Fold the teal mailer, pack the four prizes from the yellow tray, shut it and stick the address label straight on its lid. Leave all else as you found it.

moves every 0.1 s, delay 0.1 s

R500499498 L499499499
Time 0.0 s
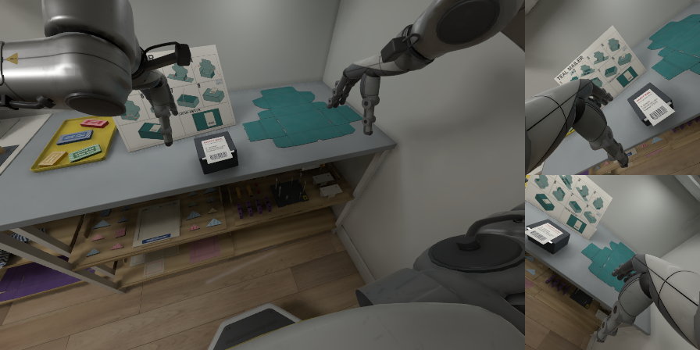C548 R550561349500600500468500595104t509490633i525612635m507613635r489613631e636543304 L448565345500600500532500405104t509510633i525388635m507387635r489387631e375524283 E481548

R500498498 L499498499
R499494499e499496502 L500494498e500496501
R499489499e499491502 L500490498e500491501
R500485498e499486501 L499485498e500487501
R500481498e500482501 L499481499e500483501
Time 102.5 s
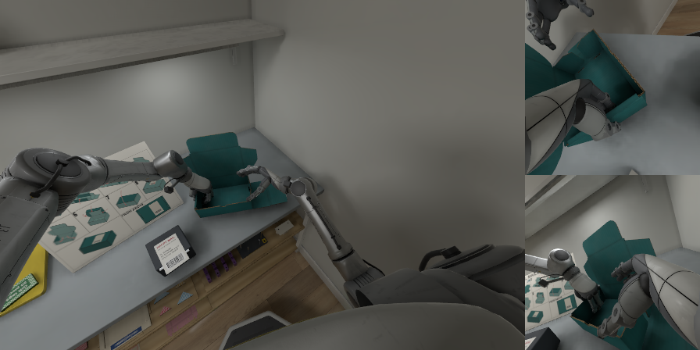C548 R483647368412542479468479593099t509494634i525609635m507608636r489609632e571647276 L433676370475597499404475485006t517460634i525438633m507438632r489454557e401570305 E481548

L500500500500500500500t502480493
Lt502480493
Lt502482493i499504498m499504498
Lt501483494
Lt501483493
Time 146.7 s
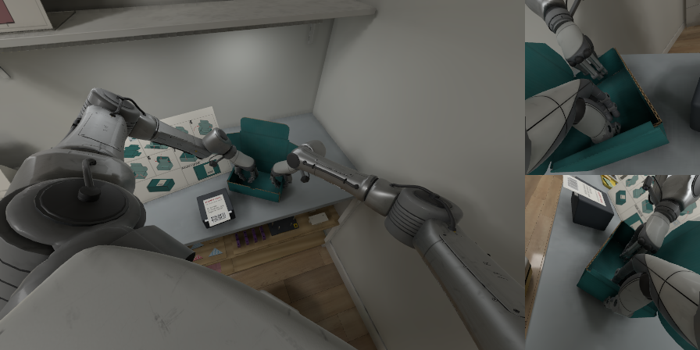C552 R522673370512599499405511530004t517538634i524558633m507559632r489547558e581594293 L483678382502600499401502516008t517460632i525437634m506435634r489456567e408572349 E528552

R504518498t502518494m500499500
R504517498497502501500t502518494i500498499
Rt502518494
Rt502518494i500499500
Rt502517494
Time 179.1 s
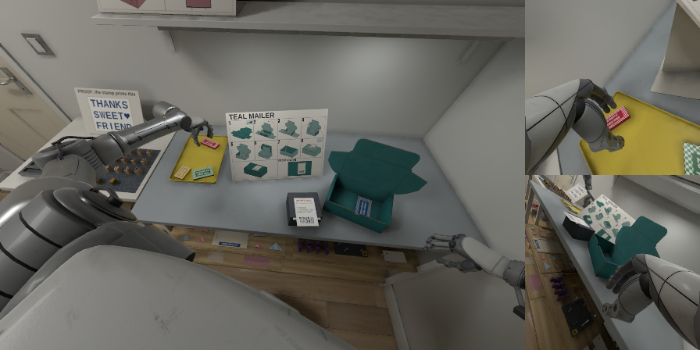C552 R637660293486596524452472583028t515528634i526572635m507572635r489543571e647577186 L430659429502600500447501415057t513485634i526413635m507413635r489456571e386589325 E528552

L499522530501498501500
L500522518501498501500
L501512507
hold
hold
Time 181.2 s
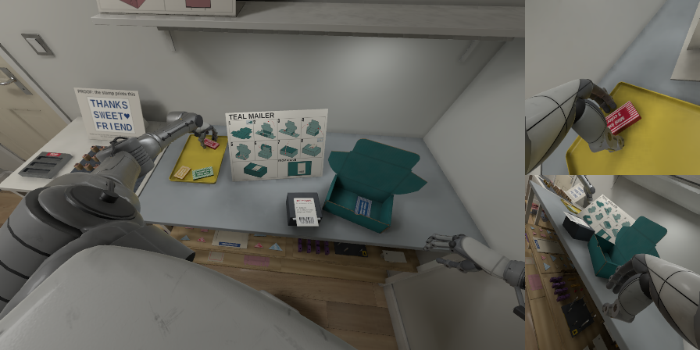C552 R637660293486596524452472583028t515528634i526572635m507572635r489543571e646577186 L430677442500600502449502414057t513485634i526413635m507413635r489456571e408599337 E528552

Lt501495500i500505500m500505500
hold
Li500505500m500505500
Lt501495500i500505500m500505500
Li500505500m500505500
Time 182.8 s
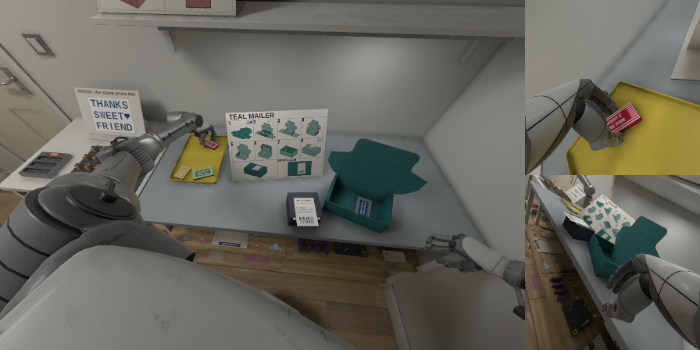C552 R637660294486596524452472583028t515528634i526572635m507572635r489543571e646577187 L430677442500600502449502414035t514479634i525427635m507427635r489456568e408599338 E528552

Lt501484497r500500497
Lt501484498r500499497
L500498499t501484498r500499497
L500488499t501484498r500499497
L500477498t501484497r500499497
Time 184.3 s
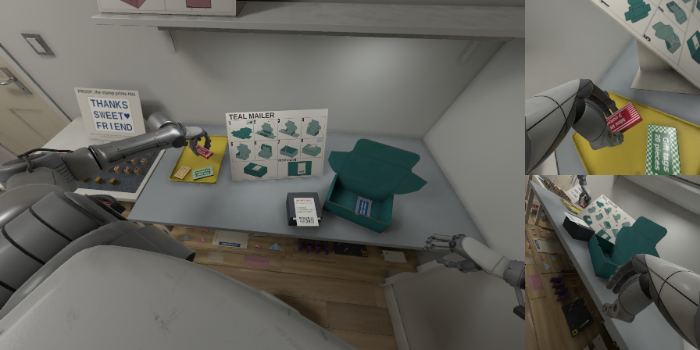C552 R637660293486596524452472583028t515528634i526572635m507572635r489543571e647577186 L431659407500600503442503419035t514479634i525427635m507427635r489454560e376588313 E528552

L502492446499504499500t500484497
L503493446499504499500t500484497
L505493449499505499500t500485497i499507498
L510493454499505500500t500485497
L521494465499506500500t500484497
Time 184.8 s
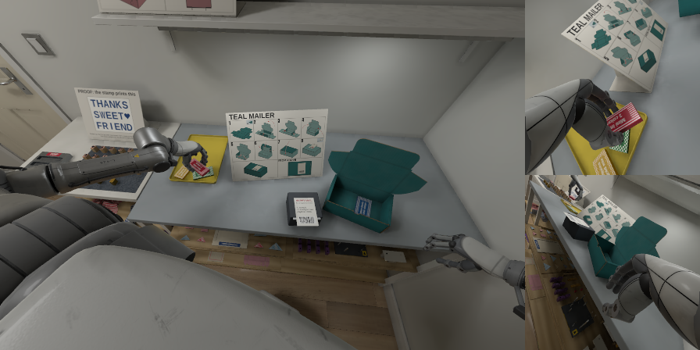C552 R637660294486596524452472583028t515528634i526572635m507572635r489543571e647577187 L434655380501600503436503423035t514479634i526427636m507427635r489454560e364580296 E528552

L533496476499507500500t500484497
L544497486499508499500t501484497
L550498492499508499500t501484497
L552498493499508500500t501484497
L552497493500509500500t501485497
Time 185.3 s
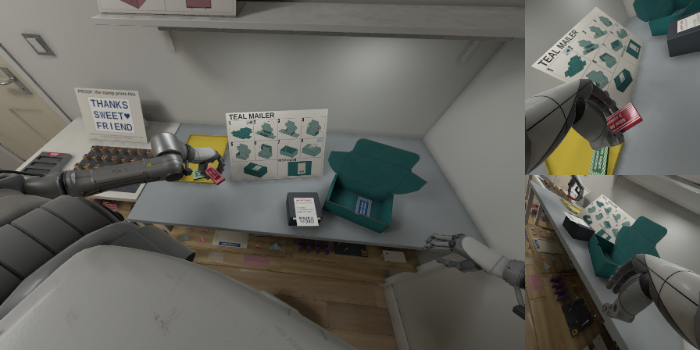C552 R637660294486596524452472583028t515528634i526572635m507572635r489543571e647577187 L458654370501600501425502434035t514479634i526427635m507427635r489454560e369589300 E528552

L552496493500509499500t501485497
L552496493500508499500t501484497
L552497493500508499500t501484497
L552497494500509499500t501485497
L551497493500510500500t501485497
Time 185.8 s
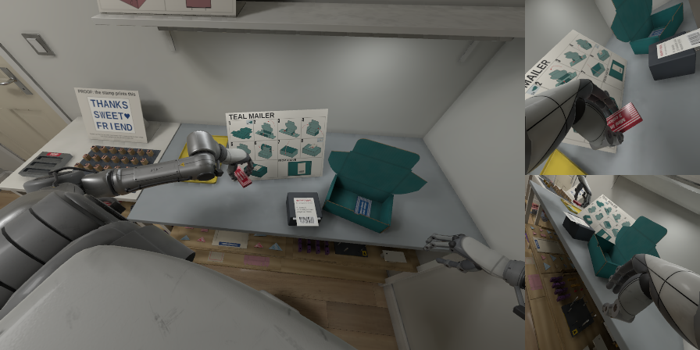C552 R637660294486596524452472583028t515528634i526572635m507572635r489543571e647577187 L483653367502600501417502445035t514479634i526427635m507427635r489454560e381600311 E528552

L551497492500512500500t501485497
L550497491500515500500t501485497
L549496490500517499500t501485497
L549496489500518499500t501485497
L548497489500518500500t501485497
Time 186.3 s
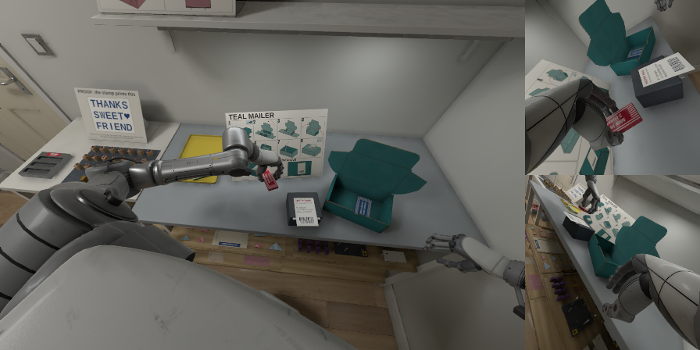C552 R637661294486596524452472583028t515528634i526572635m507572635r489543571e646577187 L513651362501600501404501472035t514479634i526427635m507427635r489454560e404607329 E528552

L548497489500518500500t501484497
L548496489500518500500t501484497
L548496489499519500500t501485497
L548497490499519500500t501485497
L549498491500517499500t501485497
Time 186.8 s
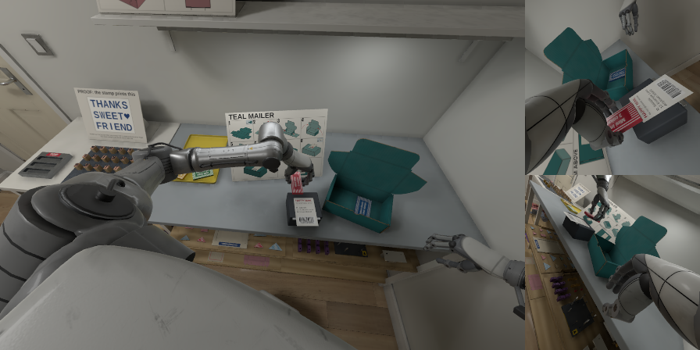C552 R637661293486596524452472583028t515528634i526572635m507572635r489543571e646577186 L539651356500600500400500507035t514479634i526427635m507427635r489454560e429606342 E528552

L549498492500515499500t501485497
L550499493500515499500t501485497
L551500495500514499500t501485497
L551502496500513499500t501485497
L550504495501511499500t501485497
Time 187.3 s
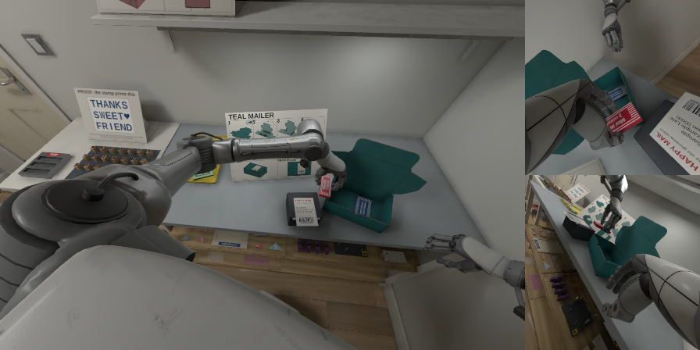C552 R637661293486596524452472583028t515528634i526572635m507572635r489543571e646576186 L564651353500600500405500531035t514479634i526427635m507427635r489454560e452603347 E528552

L548509494501508499500t501485497
L542513493500506499500t501485497
L525509495t501485497
L507503498t501485497
Lt501485497
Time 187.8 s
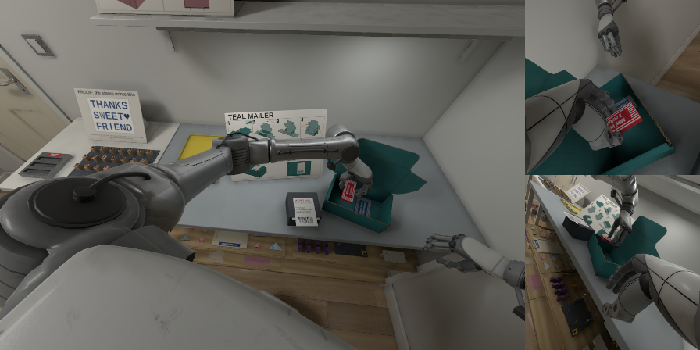C552 R636661293486596524452472583028t515528634i526572635m507572635r489543571e645576186 L584656351500600500410500543035t514479634i526427635m507427635r489454560e477601344 E528552

Lt501485497
L498499500501500500500t501485497
Lt501485497
L499508499t501485497
L498524500t501485497
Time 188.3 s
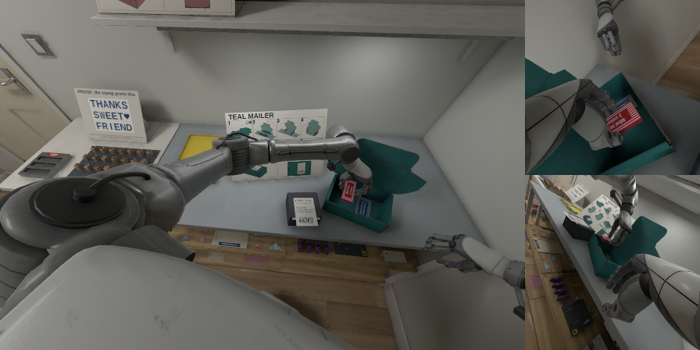C552 R637661293486596524452472583028t515528634i526572635m507572635r489543571e646576186 L584657351500600500410500543035t514479634i526427635m507427635r489454560e477601344 E528552

L497534501500499500500t501485497
L497536500t501485497
L497531500t501485497
L498526499t501485497
L498517500t500492499i499504499m500504499
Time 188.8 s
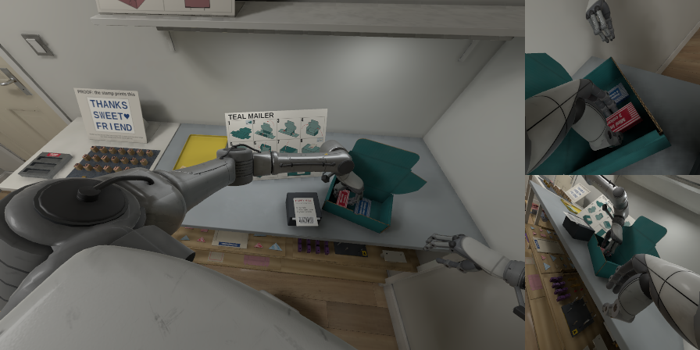C552 R637661293486596524452472583028t515528634i526572635m507572635r489543571e646576186 L584674351500600500409500542035t514479634i526427635m507427635r489454560e480607339 E528552

Lt500500501i500501500m500501500
Lt500501500i500499500m500499500
hold
Lt500500499i500498500m500498500
hold
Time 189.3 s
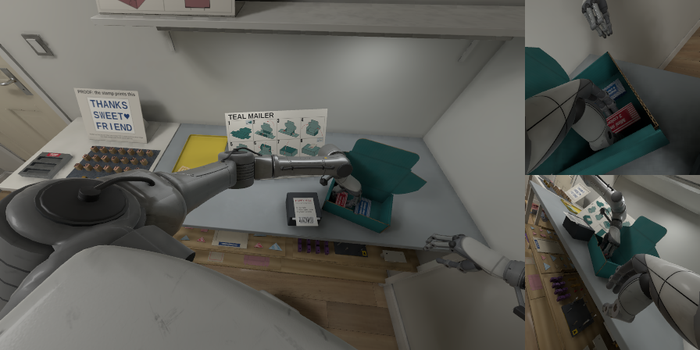C552 R637661293486596524452472583028t515528634i526572635m507572635r489543571e646576186 L584677352500600500409500542039t513481634i526426636m507426635r489454560e481608338 E528552

L499499499t499504500i500495500m500495500r500500501
Lt499506500i500491500m500491500r500502505
Lt499505500r500501506
Lt500501500r500501506
Lr500501506
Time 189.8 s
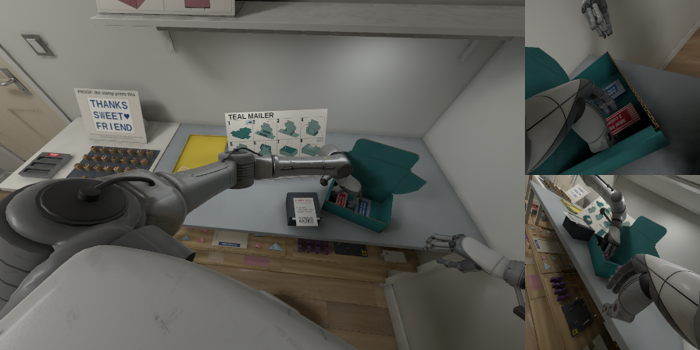C552 R637661293486596524452472583028t515528634i526572635m507572635r489543571e646576186 L584677351500600500409500542053t513486634i526417636m507417635r489455566e481608338 E528552

hold
Lt500499500r500501503
Lt500498500
Lt500497500r500500501
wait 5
L497498500
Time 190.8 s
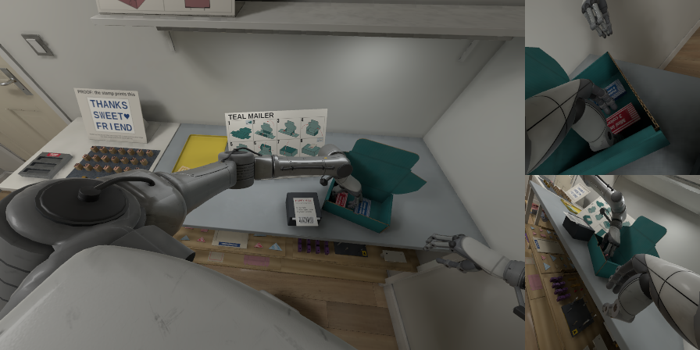C552 R637661293486596524452472583028t515528634i526572635m507572635r489543571e646576186 L584677351500600500409500542050t513482634i526416636m507416635r489456571e481608338 E528552

hold
hold
hold
L498477499
L497456499
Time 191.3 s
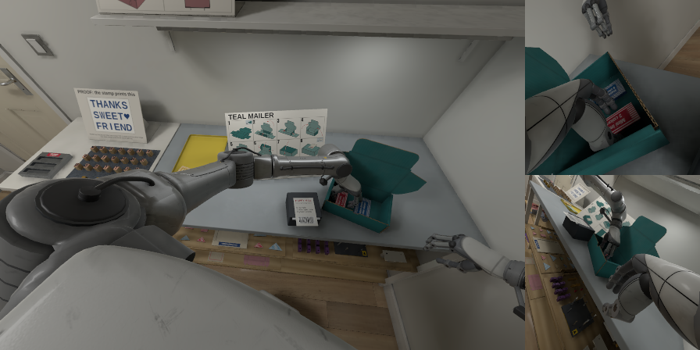C552 R636661293486596524452472583028t515528634i526572635m507572635r489543571e646576186 L583674351500600500409500542050t513482634i526416636m507416635r489456571e479608339 E528552

L491448501
L483453502499499501500
L470464504499496501500
L459475504499493500500
L451486504499490500500
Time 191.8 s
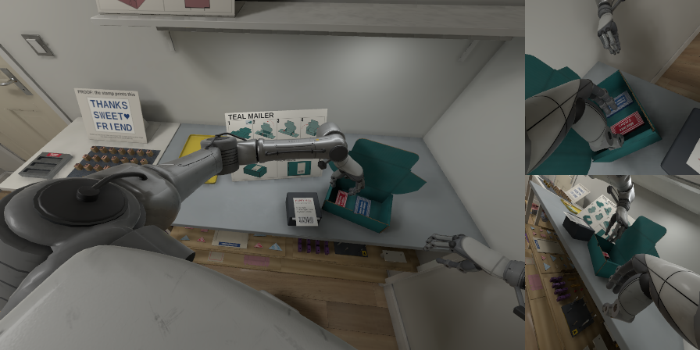C552 R636661293486596524452472583028t515528634i526572635m507572635r489543571e646576186 L574653353500600501408499538050t513482634i526416636m507416635r489456571e469602346 E528552

L447492504499488500500
L445495504499487500500
L445497504499486501500t500502500i500498500m500499500
L446499506499485501500t499505500i500495500m500495500
L447500508500483500500t499507500i500493500m500493500
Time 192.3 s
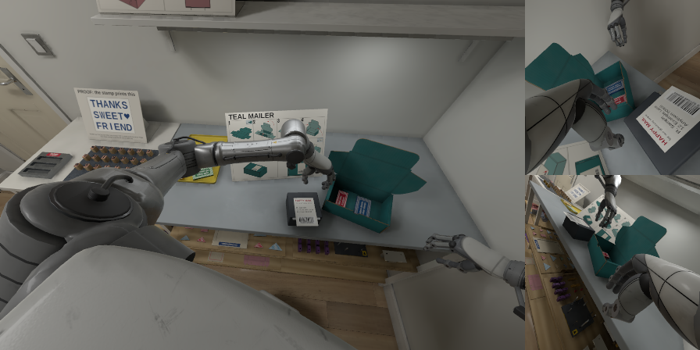C552 R637661293486596524452472583028t515528634i526572635m507572635r489543571e646577186 L545650356500600500401500513053t513484634i526414636m507415636r489456571e434605343 E528552

L448501509500482500500
L448501509500482500500
L448502510500481500500
L448502511500481500500
L449502510500481500500
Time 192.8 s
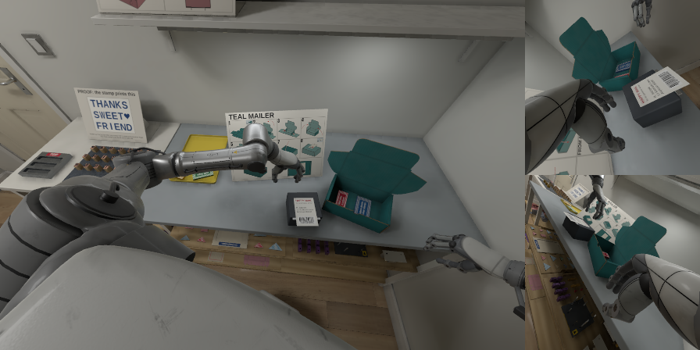C552 R637660293486596524452472583028t515528634i526572635m507572635r489543571e646577186 L518651361501600500402501479064t512489634i526409636m507409635r489456571e408606332 E528552

L449502510500481500500
L451502510500481500500
L452501509500481500500
L455501507500481500500
L458501505500481501500
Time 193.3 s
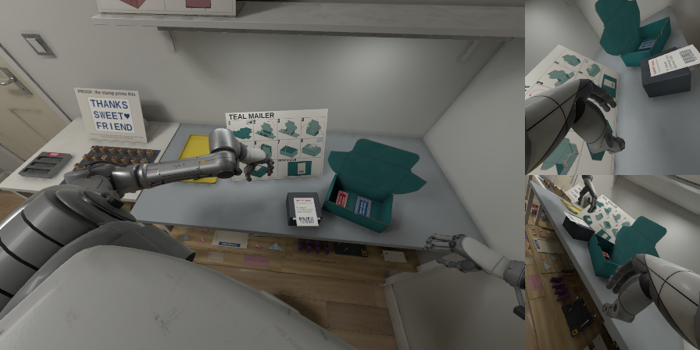C552 R637660294486596524452472583028t515528634i526572635m507572635r489543571e646577187 L495651366502600500414502449064t512489634i526409636m507409635r489456571e392605321 E528552

L460502504500481501500
L462502503501481501500
L461501503501481501500
L461501503500481501500
L462501504500481500500
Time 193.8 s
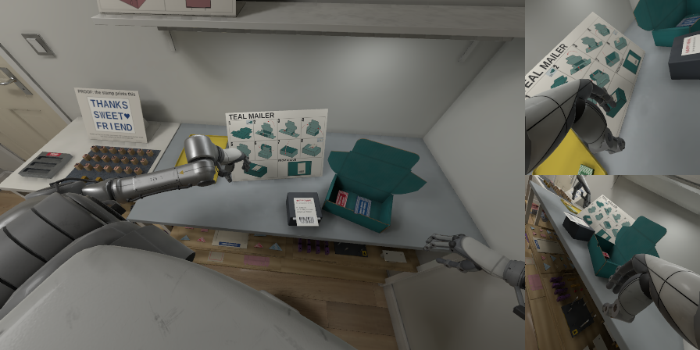C552 R637660294486596524452472583028t515528634i526572635m507572635r489543571e646577187 L474652369501600501437502423064t512489634i526409636m507409635r489456571e381605306 E528552

L462502503500481500500
L462502503500481501500
L462501503500481501500
L462501504500481501500
L462502504500481501500
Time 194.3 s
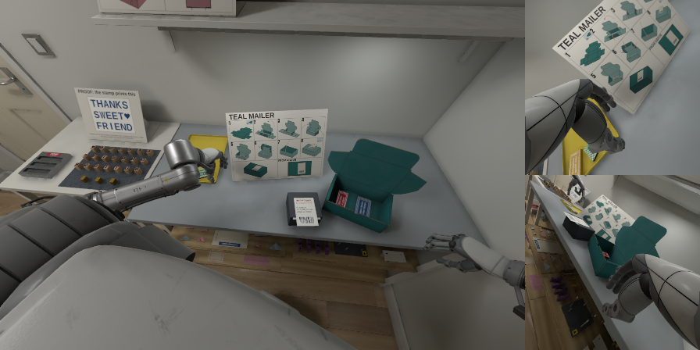C552 R637660294486596524452472583028t515528634i526572635m507572635r489543571e647577187 L454653371501600501467502406064t512489634i526409636m507409635r489456571e375605293 E528552

L463502505501480501500
L464503508501480501500
L469505517500481501500
L476508527500481501500
L482512536500481501500
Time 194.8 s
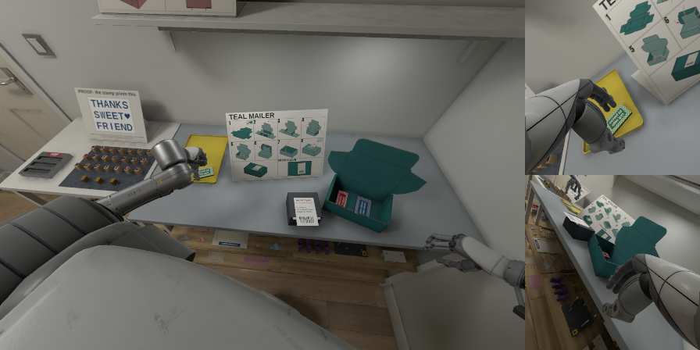C552 R637660294486596524452472583028t515528634i526572635m507572635r489543571e647577187 L435655379500600502506502400064t512489634i526409636m507409635r489456571e376610287 E528552

L486517539500483501500
L490525532500486501500
L493530522501490500500
L496520510501495500500
L499507503
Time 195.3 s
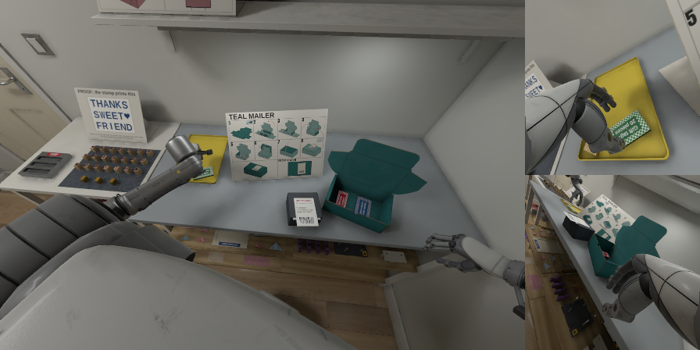C552 R637660293486596524452472583028t515528634i526572635m507572635r489543571e646577186 L430666393500600501527501404064t512489634i526409636m507409635r489456571e386619294 E528552

hold
hold
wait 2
L500500499
hold
hold
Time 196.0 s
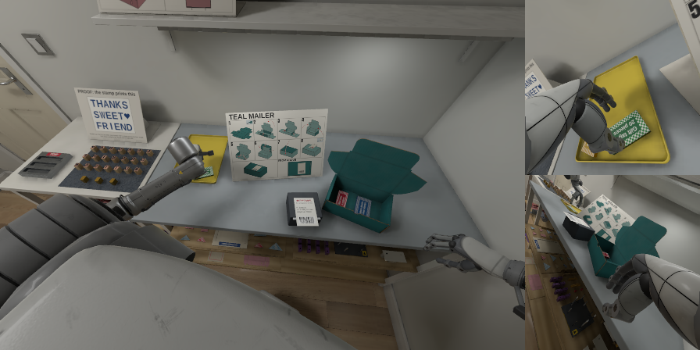C552 R637660294486596524452472583028t515528634i526572635m507572635r489543571e647577187 L430667394499600502527502404064t512489634i526409636m507409635r489456571e387619294 E528552

hold
L506506499500499500500
L511512498500498500500
L509515498500498500500
L505515498500498500500e507506500
L502515498
